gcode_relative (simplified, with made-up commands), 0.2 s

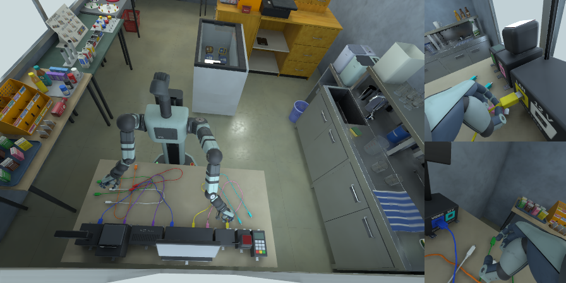R 456 -311 135, 42 0 -91, -1 -100 0, 22, tips 14 16 90, 13 64 91, 5 37 62, -8 34 56. L 615 428 35, 49 -3 -87, 7 -99 7, 0, tips 14 -30 90, 16 -44 92, 5 -38 53, -8 -36 47. Base. Camera 865 174 1336, -55 10 -83, 1 99 12

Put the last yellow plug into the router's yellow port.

T1 G91 G1 X-0.4 Y0.0 Z0.2 A0.0 B0.0 C0.0 S22.3
T2 G91 G1 X1.0 Y-0.2 Z0.5 A0.0 B0.0 C-0.7 S0.0
T2 M100 (thumb) 0.4 -1.2 -1.0
T2 M100 (index) -0.2 1.7 -1.1
